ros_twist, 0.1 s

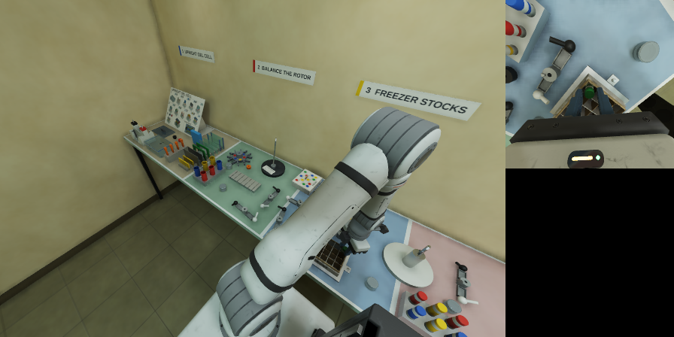R -82 -415 843, 0 0 -100, -72 69 0, 27. Base. Camera -23 86 1580, 48 -57 -67, -76 -64 0

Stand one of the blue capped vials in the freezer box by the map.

twist: {linear: {x: -0.002, y: 0.002, z: 0.050}, angular: {x: 0.00, y: 0.00, z: 0.00}}
gripper: {position: 0.027}
cmd_vel: {linear: {x: 0.000, y: 0.000}, angular: {z: 0.00}}
